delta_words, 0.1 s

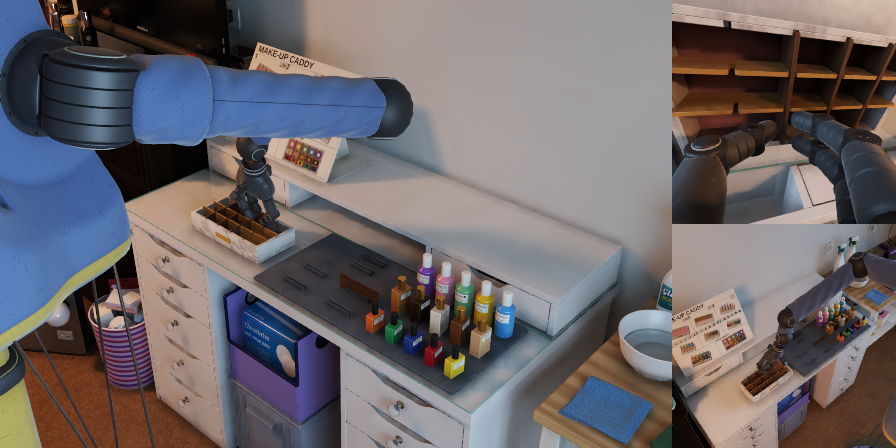R -212 1069 1838, -2 93 36, -73 -26 63, 15, tips 0 -19 177, 15 17 178, -15 20 178. Base. Camera 1136, -1 51 86, 100 1 0

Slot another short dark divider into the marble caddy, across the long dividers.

R up 17 tipaway 0 open 1t500501500i500500500m500500501 B500500500
